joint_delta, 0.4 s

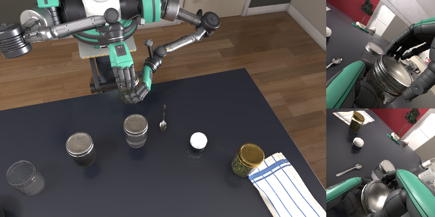R joints 116 25 -82 119 -106 95 -92, 413 36 175, 1 0 -100, 100 9 1, 81, tips 16 0 125, 21 96 125, 4 96 125, -13 91 122, -27 91 109. L joints 42 70 -54 144 11 -29 135, 418 22 104, 14 -94 -31, -99 -15 0, 66, tips 15 -4 124, 21 -84 125, 4 -86 125, -12 -88 122, -27 -87 109. Torso joints 224. Camera 1085 -60 887, -56 21 -80, 28 96 6

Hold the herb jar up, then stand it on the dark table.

R492501491508488494508485t501545494i499474500m501485499r501494499l500501500 L501501500501502499499485t501457493i500525497m500514497r500506500l500505501
